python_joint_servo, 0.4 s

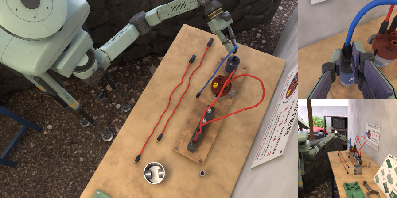R joints -80 85 53 70 69 77 40, 786 369 196, 75 -42 -51, -50 -86 -2, 15. Torso joints 586. Camera 860 -307 1145, -28 28 -92, 87 48 -11
arm.servo_j([-1.401, 1.491, 0.928, 1.228, 1.205, 1.339, 0.703])
arm.gripper.move(0.015)
torso.move(0.586)

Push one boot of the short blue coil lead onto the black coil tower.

arm.servo_j([-1.385, 1.483, 0.935, 1.232, 1.215, 1.311, 0.694])
arm.gripper.move(0.007)
